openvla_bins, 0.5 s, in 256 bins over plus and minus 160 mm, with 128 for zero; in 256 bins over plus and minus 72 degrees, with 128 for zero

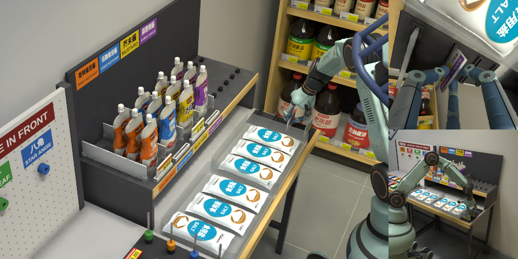R 373 -44 2036, -32 67 67, -83 -54 15, 16, tips 0 -16 146, 14 7 147, -14 8 147. Base. Camera 1214, 4 -80 -60

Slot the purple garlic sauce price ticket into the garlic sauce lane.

129 128 128 128 128 128 7 128 128 128 123 126 129 133 125 128 128 128 128
